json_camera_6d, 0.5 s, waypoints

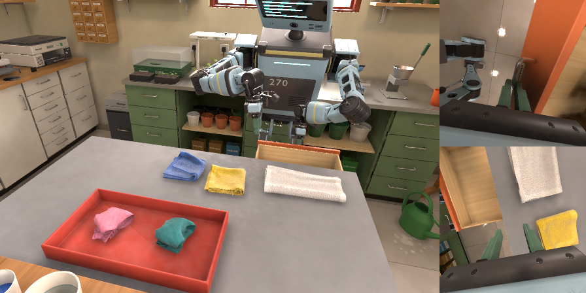R 158 -74 1131, 15 89 44, -22 46 -86, 44. L 427 13 1486, -7 96 27, -20 25 -95, 9. Base. Camera 1476, 2 -86 -50
{"right": {"position": [0.158, -0.074, 1.131], "rotation": [0.965, -0.030, -0.262, -0.219, 0.461, -0.860], "gripper": 0.044}, "left": {"position": [0.427, 0.013, 1.486], "rotation": [0.976, 0.125, -0.178, -0.205, 0.250, -0.946], "gripper": 0.009}, "base": [0.000, 0.000, 0.000]}

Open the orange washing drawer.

{"right": {"position": [0.158, -0.075, 1.131], "rotation": [0.965, -0.030, -0.262, -0.219, 0.460, -0.861], "gripper": 0.044}, "left": {"position": [0.429, 0.006, 1.502], "rotation": [0.974, 0.130, -0.185, -0.215, 0.282, -0.935], "gripper": 0.004}, "base": [0.000, 0.000, 0.000]}
